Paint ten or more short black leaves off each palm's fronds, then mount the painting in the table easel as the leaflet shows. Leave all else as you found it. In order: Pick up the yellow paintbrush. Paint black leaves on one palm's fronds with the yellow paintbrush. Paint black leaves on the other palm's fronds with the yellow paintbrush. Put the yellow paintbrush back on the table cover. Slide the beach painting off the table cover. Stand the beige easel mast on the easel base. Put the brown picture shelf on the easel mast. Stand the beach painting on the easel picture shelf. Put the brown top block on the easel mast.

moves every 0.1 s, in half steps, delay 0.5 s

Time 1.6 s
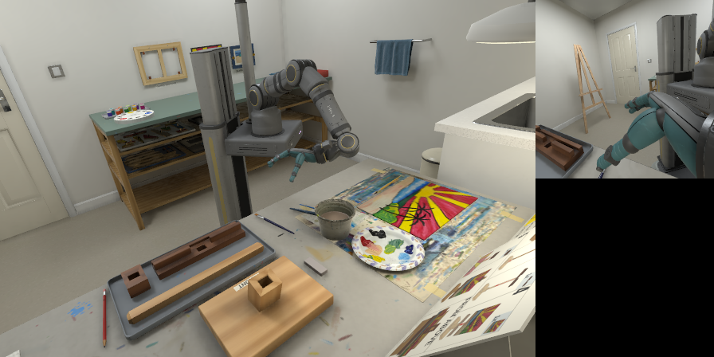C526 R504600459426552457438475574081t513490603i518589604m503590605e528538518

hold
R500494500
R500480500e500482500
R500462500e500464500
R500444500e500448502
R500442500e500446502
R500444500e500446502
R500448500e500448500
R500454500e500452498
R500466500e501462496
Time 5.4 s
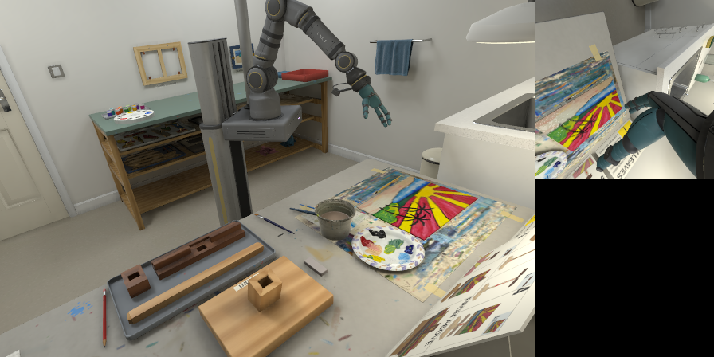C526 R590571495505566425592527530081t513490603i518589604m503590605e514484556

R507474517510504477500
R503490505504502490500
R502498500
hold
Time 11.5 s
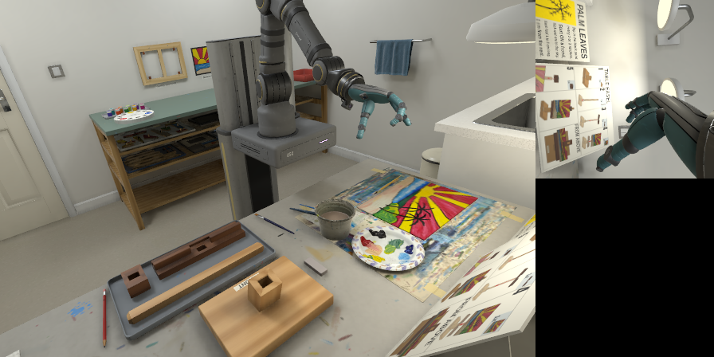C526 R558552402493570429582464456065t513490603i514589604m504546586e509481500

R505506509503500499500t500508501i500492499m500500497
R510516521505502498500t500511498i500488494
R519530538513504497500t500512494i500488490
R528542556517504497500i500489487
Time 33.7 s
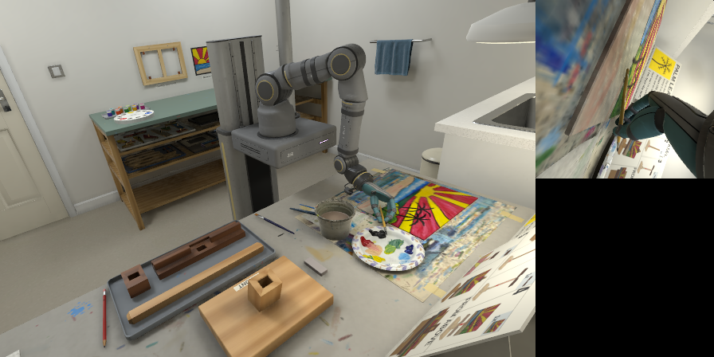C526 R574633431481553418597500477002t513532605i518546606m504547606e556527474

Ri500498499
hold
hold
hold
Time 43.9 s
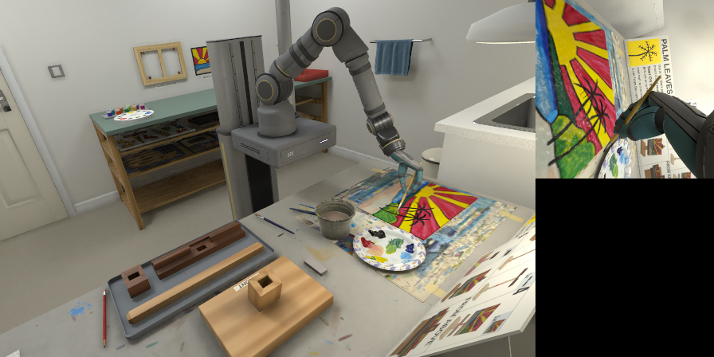C526 R591616438474588461583500444000t513535605i517545605m503546606e545504480

R490522488
R497516496
hold
hold
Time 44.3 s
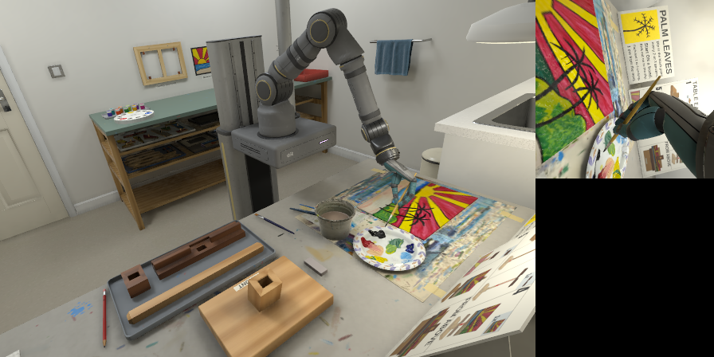C526 R582619428471588463579500439000t513535605i517545605m503546606e543505475

hold
hold
hold
R498500499
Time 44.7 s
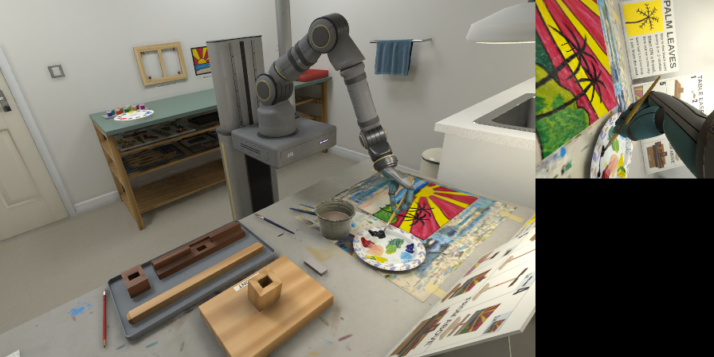C526 R581622427471588463578500438000t513535605i517545605m503546606e543508473

hold
R500498500
R501484503
R507470508500498500500
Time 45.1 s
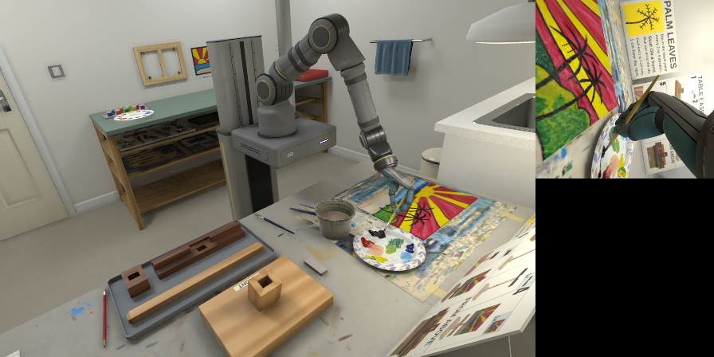C526 R581622427471588463578500438000t513535605i517545605m503546606e543508473

R525464526500494500500
R546468547500490500500
R567480568500484500500
R578494581500482500500
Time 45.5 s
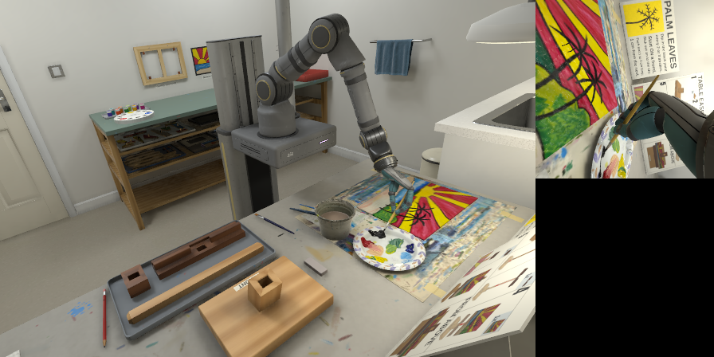C526 R581621427471588463578500438000t513535605i517545605m503546606e543507474

R582504587500480500500
R584508588501480498500e532518525
R584508588501480498500e533520523
R580508586500482500500e533524523
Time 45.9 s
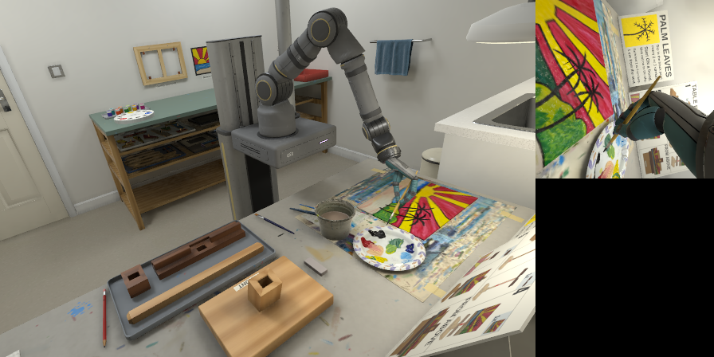C526 R588616434473588462582500442000t513535605i517545605m503546606e544504479

R574510581500482500500
R566510570500484500500
R549512551501488498500
R531516533501492498500
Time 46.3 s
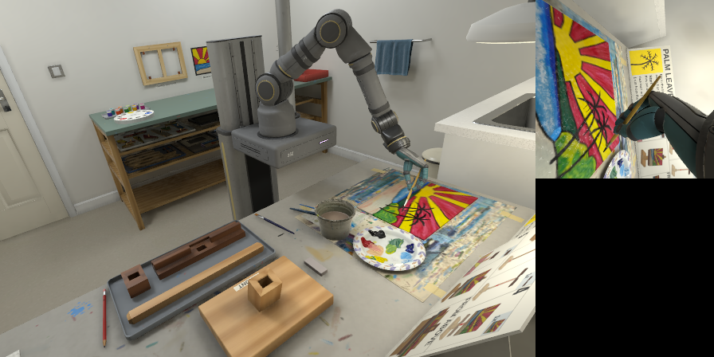C526 R604617450478588459588500453000t513535605i517545605m503546606e550506484

R514512516
R505506504
hold
hold
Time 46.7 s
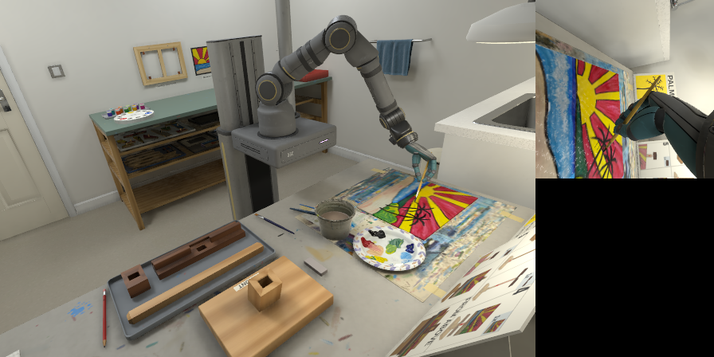C526 R616619463482588457592500462000t513535605i517545605m503546606e556511488

R499506497
R501510498
R501512498
R500506500
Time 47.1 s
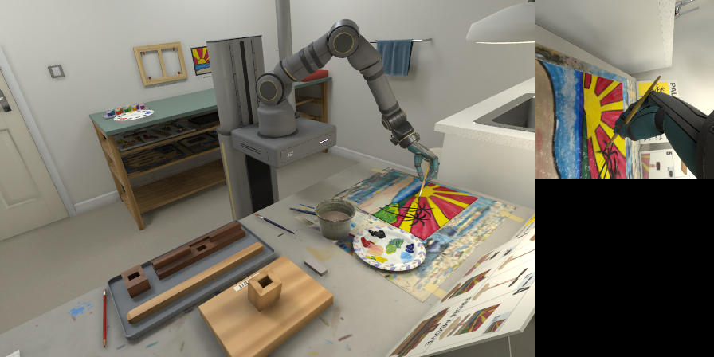C526 R618620465483588457593500463000t513535605i517545605m503546606e557513489

R492502503
R483498507
R475498510500502500500
R473498509
R477492506
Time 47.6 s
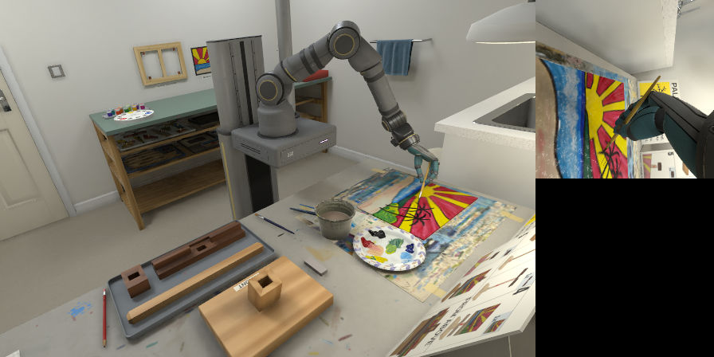C526 R619622465483588457593500463000t513535605i517545605m503546606e558514489

R486484502
R499484502
R514492503
R522500504500498500500
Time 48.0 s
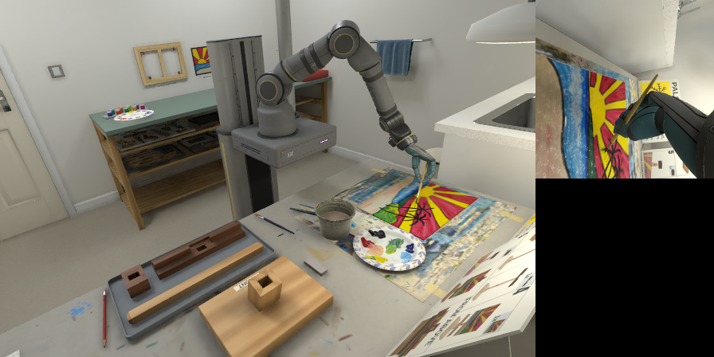C526 R616622467483588457593500463000t513535605i517545605m503546606e557513489

R522502504500496500500
R514508503
R506510501
R501510498
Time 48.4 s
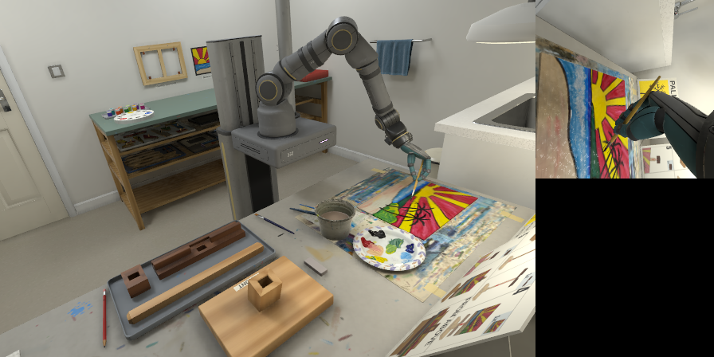C526 R614620467483588457593500462000t513535605i517545605m503546606e556511490

R500506500
R505502507500498500500
R511500514500496500500
R514498520
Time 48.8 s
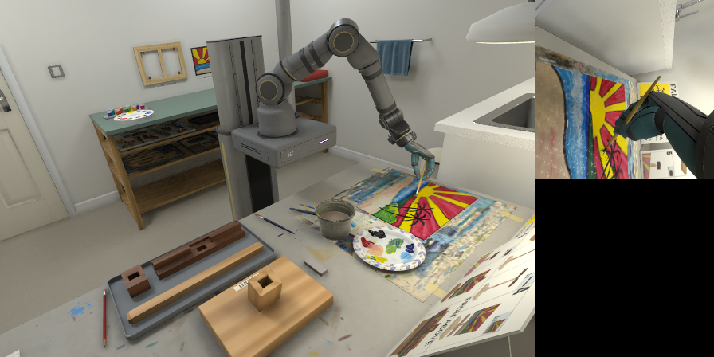C526 R618621468483588456593500464000t513535605i517545605m503546606e558513490

R514496520500496500500
R512490517
R505484507
R493484492
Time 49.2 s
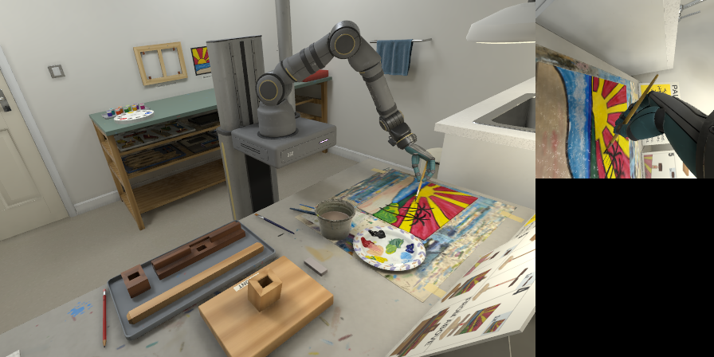C526 R618622469483588456594500465000t513535605i517545605m503546606e558514491

R479488474500504500500
R459490451500510500500
R442490431502514501500
R431488417502518501500
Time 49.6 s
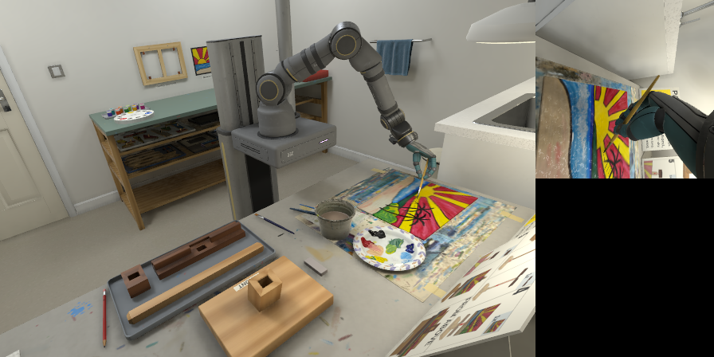C526 R621622473484588456594500467000t513535605i517545605m503546606e559514492

R425488412500518500500
R423488411500520500500
R422488410500518500500
R423488408500520500500
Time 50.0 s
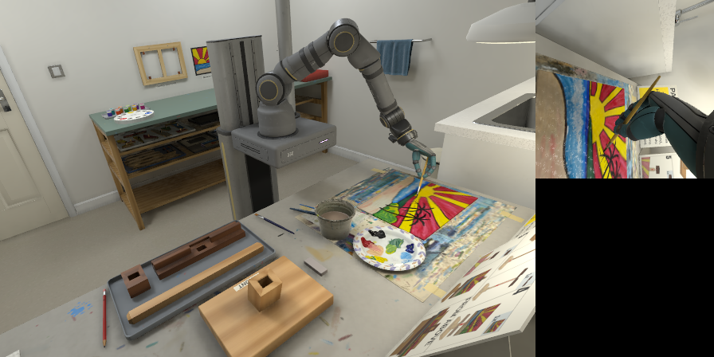C526 R617619468483588456593500463000t513535605i517545605m503546606e556510490

R423488408500518500500e464484464
R425492412500518500500e466490465
R431500419500518500500e470496465
R443510434500514500500
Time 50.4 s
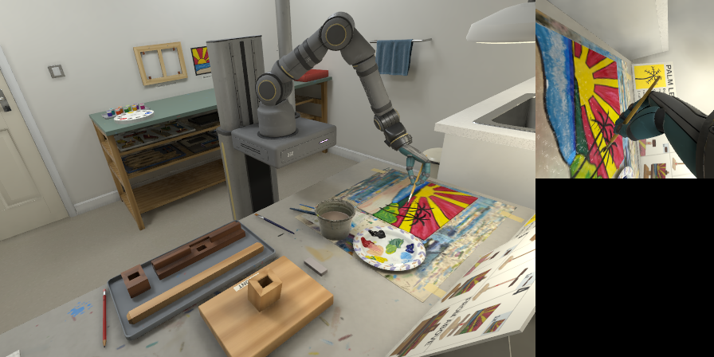C526 R603617452478588459588500453000t513535605i517545605m503546606e550506485

R458518450500510500500
R470524465499506502500
R481526475500506500500
R490522488
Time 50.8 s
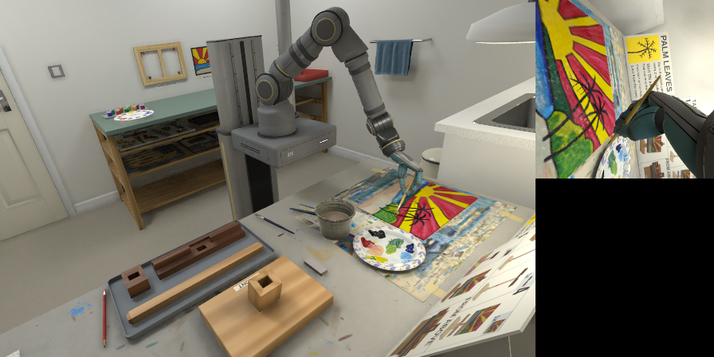C526 R590616436474589462582500443000t513535605i517545605m503546606e544504479

R496516496
R500508500
R500504500
hold
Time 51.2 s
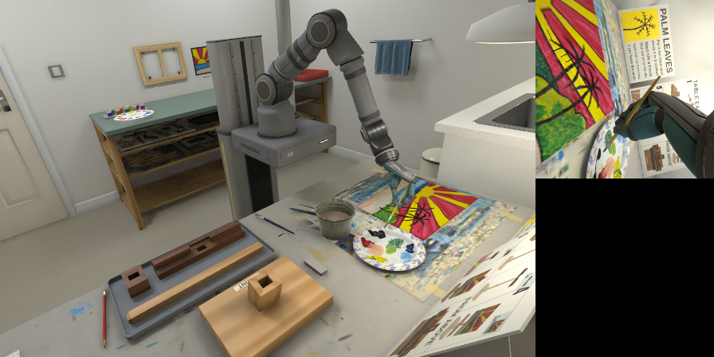C526 R582619428471588463579501438000t513535605i517545605m503546606e543506474

hold
hold
hold
hold
